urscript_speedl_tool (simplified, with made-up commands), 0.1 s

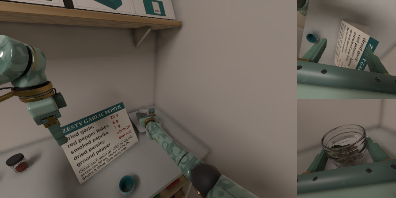R -32 448 612, -31 15 94, 95 0 31, 84. L -277 245 245, 0 100 1, -71 -1 70, 88. Base. Camera 507, 0 48 88, 100 0 0

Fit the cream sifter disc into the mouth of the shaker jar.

right: speedl(in_tool([0.000, 0.000, 0.000, 0.00, 0.00, 0.00]), a=5)
right: rq_move(83)
left: speedl(in_tool([0.000, 0.000, 0.000, 0.00, 0.00, 0.00]), a=5)
left: rq_move(50)
set_base([0.000, 0.000, 0.00])
